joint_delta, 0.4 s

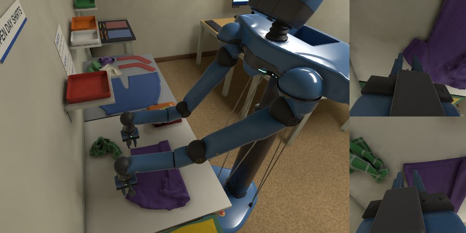R joints -2 31 69 -2 -101 91, 619 -207 59, 0 -4 -100, -100 -1 0, 28. L joints -13 50 35 1 -83 -77, 687 74 60, 3 -3 -100, -100 -1 -3, 27. Torso joints 666. Base. Camera 650 606 1023, -25 -69 -68, -95 32 3

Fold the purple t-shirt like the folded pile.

R500502517500482500500 L500492535500473501500 T459 B500500500
